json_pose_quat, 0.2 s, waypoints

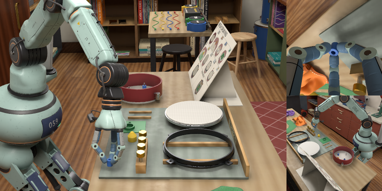R 492 -355 898, 6 -33 -94, 77 62 -17, 13, tips 0 -15 146, 12 7 146, -13 7 146. Base. Camera 995 -1306 1538, -35 86 -38, 93 37 -3
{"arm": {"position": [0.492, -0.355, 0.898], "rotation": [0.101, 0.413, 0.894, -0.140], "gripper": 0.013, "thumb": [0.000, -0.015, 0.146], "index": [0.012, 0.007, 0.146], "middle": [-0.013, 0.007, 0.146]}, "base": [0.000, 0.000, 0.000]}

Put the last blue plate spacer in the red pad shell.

{"arm": {"position": [0.492, -0.355, 0.924], "rotation": [0.100, 0.414, 0.894, -0.140], "gripper": 0.000, "thumb": [0.000, -0.009, 0.143], "index": [0.004, 0.002, 0.142], "middle": [-0.004, 0.002, 0.142]}}
